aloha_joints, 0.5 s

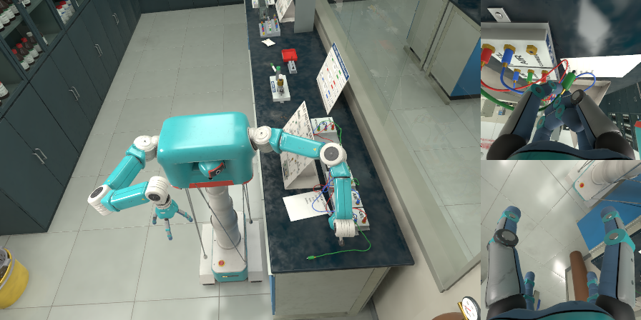R joints 86 40 -46 103 99 -115 -7, 401 -120 1176, 0 0 -100, 0 100 0, 126, tips 0 -73 123, 72 0 123, 0 72 123, -72 0 123. L joints 80 80 -110 78 -71 99 -41, 313 570 966, -66 10 -75, 49 -70 -53, 0, tips 0 -18 96, 6 0 122, 0 17 67, -10 0 123. Torso joints 501. Base. Camera 1050 222 2226, -67 -5 -74, 3 100 -8
[1.392, 1.398, -1.919, 1.355, -1.243, 1.721, -0.716, 0.00, 0.000, -0.018, 0.096, 0.006, 0.000, 0.122, 0.000, 0.017, 0.067, -0.010, 0.000, 0.123, 1.507, 0.700, -0.808, 1.798, 1.735, -2.003, -0.125, 1.00, 0.000, -0.073, 0.123, 0.072, 0.000, 0.123, 0.000, 0.072, 0.123, -0.072, 0.000, 0.123, 0.501, 0.000, 0.000, 0.000]

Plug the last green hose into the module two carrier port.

[1.456, 1.432, -1.977, 1.414, -1.495, 1.715, -0.403, 0.00, 0.000, -0.023, 0.085, -0.005, 0.000, 0.115, 0.000, 0.018, 0.079, 0.001, 0.000, 0.118, 1.507, 0.700, -0.808, 1.798, 1.735, -2.003, -0.125, 1.00, 0.000, -0.073, 0.123, 0.072, 0.000, 0.123, 0.000, 0.072, 0.123, -0.072, 0.000, 0.123, 0.501, 0.000, 0.000, 0.000]
